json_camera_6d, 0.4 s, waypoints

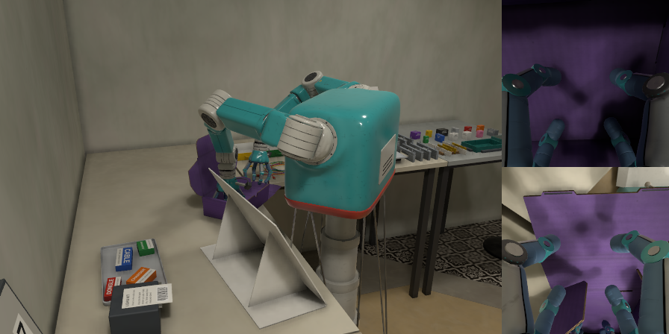R 25 55 1857, -10 99 13, 27 15 -95, 66, tips 0 -40 123, 40 0 123, 0 39 123, -39 0 123. L -83 152 1655, 1 94 34, 25 33 -91, 67, tips 0 39 123, 39 0 123, 0 -41 123, -38 0 123. Base. Camera 1538, -1 -94 -34
{"right": {"position": [0.025, 0.055, 1.857], "rotation": [0.956, 0.061, 0.286, 0.275, 0.150, -0.950], "gripper": 0.066, "thumb": [0.000, -0.040, 0.123], "index": [0.040, 0.000, 0.123], "middle": [0.000, 0.039, 0.123], "ring": [-0.039, 0.000, 0.123]}, "left": {"position": [-0.083, 0.152, 1.655], "rotation": [0.968, -0.098, 0.230, 0.250, 0.331, -0.910], "gripper": 0.067, "thumb": [0.000, 0.039, 0.123], "index": [0.039, 0.000, 0.123], "middle": [0.000, -0.041, 0.123], "ring": [-0.038, 0.000, 0.123]}, "base": [0.000, 0.000, 0.000]}

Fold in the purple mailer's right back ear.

{"right": {"position": [0.015, 0.072, 1.810], "rotation": [0.964, 0.054, 0.259, 0.248, 0.151, -0.957], "gripper": 0.066, "thumb": [0.000, -0.039, 0.123], "index": [0.040, 0.000, 0.123], "middle": [0.000, 0.039, 0.123], "ring": [-0.040, 0.000, 0.123]}, "left": {"position": [-0.083, 0.164, 1.657], "rotation": [0.970, -0.099, 0.224, 0.244, 0.330, -0.912], "gripper": 0.079, "thumb": [0.000, 0.044, 0.124], "index": [0.046, 0.000, 0.124], "middle": [0.000, -0.048, 0.124], "ring": [-0.050, 0.000, 0.124]}, "base": [0.000, 0.000, 0.000]}
